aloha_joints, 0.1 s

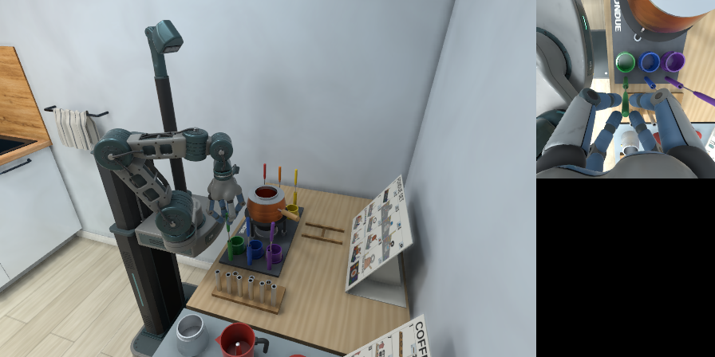R joints 63 -90 -36 135 -1 80 74, 282 -71 1066, 0 0 -100, 70 -72 0, 25, tips 0 -22 157, 21 0 157, 0 22 158, -22 0 157. Torso joints 595. Base. Camera 656 -794 1671, -26 83 -49, 95 30 0
[1.099, -1.565, -0.621, 2.361, -0.021, 1.399, 1.286, 0.15, 0.000, -0.022, 0.157, 0.021, 0.000, 0.157, 0.000, 0.022, 0.158, -0.022, 0.000, 0.157, 0.595, 0.000, 0.000, 0.000]

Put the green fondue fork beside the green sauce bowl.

[1.126, -1.555, -0.589, 2.182, -0.099, 1.551, 1.327, 0.31, 0.000, -0.035, 0.157, 0.034, 0.000, 0.157, 0.000, 0.035, 0.158, -0.035, 0.000, 0.157, 0.595, 0.000, 0.000, 0.000]
